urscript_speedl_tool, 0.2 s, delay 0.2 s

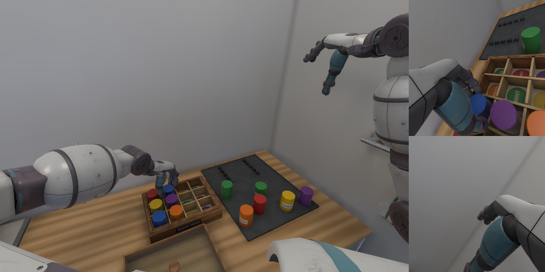R 370 124 645, -7 82 57, -11 -57 81, 119, tips 21 -14 152, 30 130 154, 6 130 155. L -175 577 604, 1 100 0, -38 0 -93, 55, tips 21 -21 153, 34 -96 155, 9 -96 155. Base. Camera 663, -1 48 88, 100 3 0

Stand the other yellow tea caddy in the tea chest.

speedl(in_tool([0.000, 0.000, 0.000, 0.00, 0.00, 0.00]), a=5) # right
rq_move(0) # right
set_thumb([0.000, 0.000, 0.000]) # right
set_index([0.000, 0.000, 0.000]) # right
set_middle([0.000, 0.000, 0.000]) # right
speedl(in_tool([0.066, -0.019, -0.068, 0.00, 0.00, 0.02]), a=5) # left
rq_move(136) # left
set_thumb([0.000, 0.000, 0.000]) # left
set_index([0.000, 0.000, 0.000]) # left
set_middle([0.000, 0.000, 0.000]) # left
set_base([0.000, 0.000, 0.00])
